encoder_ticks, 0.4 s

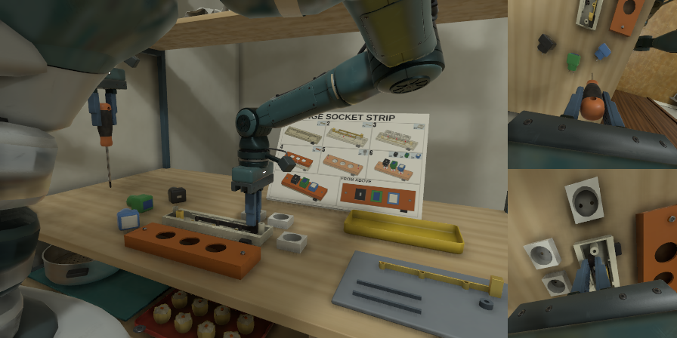R joints 76 22 -103 83 79 -71 -14, 475 -85 40, 0 0 -100, -98 20 0, 11. L joints 102 55 -101 98 97 -87 123, 478 281 245, 0 -2 -100, -99 15 0, 33. Torso joints 451. Base. Camera -140 -244 281, 95 25 -20, 25 -97 1
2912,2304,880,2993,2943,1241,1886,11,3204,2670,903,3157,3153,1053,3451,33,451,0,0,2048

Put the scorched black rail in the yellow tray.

2968,2331,894,3046,2982,1199,1895,0,3204,2670,903,3158,3154,1052,3451,0,451,0,0,2048
